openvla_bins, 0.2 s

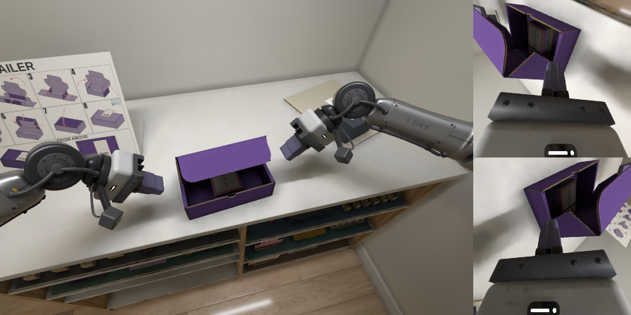R 125 -14 519, -68 61 41, -67 -28 -68, 0. L -173 59 460, 67 28 68, -67 61 42, 0. Base. Head -25 51. Camera 525, 0 -63 -78

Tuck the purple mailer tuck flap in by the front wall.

126 126 106 135 131 134 0 125 104 135 123 133 131 0 128 128 128 128 128
